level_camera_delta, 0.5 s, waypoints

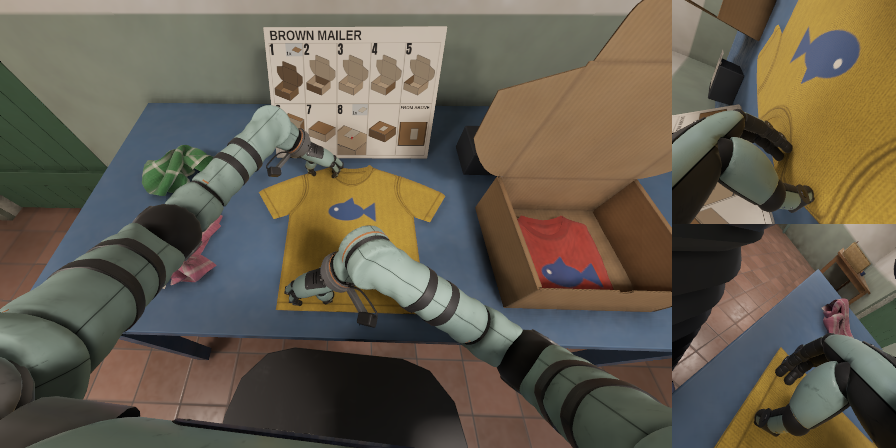R -52 542 161, 0 100 0, -100 0 3, 39, tips 13 13 104, 18 65 106, 3 65 105. L -38 549 499, 1 96 26, -100 0 4, 40, tips 13 -13 105, 18 -65 106, 3 -66 105. Base. Head 6 52. Camera 566, -1 85 53, 100 1 0

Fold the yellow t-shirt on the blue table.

R500503500500500500501t500499500i500500500m500501500 L500506501500500500501t500500500i500500500m500500500 B500500500
